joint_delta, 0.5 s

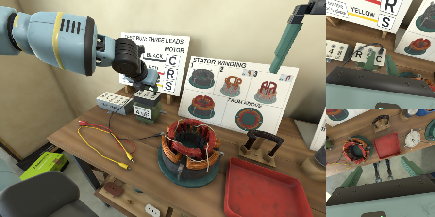R joints 162 13 -99 67 -53 106 -124, 507 -74 360, 0 0 -100, 0 -100 0, 110. L joints -7 132 36 109 78 -49 67, 614 332 181, 65 8 -75, 11 -99 -1, 30. Torso joints 358. Base. Camera 207 44 435, 70 40 -59, 50 -87 0

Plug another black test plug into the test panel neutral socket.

L554517480528702303679500
